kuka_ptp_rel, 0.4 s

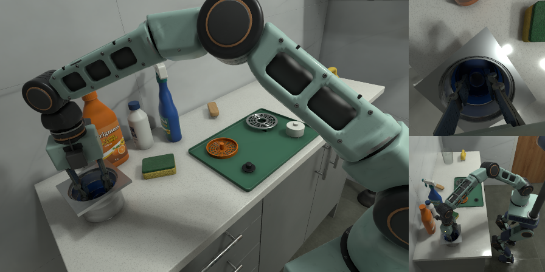R joints -31 48 33 67 -25 71 63, 433 463 39, 0 0 -100, 1 -100 0, 34. Torso joints 320. Base. Camera -78 347 474, 79 -28 -55, -38 -92 -9

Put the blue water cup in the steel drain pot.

PTP_REL {A1 -0.03, A2 0.05, A3 -0.02, A4 0.01, A5 -0.03, A6 -0.03, A7 0.01}
GRIP(43.9)
